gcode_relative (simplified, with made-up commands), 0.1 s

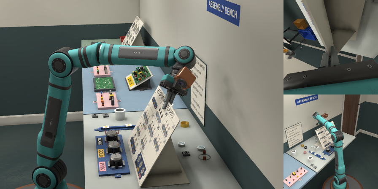R 553 -390 246, -47 -40 -78, 87 -6 -49, 3. Base. Camera 118 -1952 858, 20 92 -33, 98 -21 -1

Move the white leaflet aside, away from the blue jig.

G91 G1 X-0.4 Y0.4 Z8.8 A0.0 B0.0 C0.0 S0.2
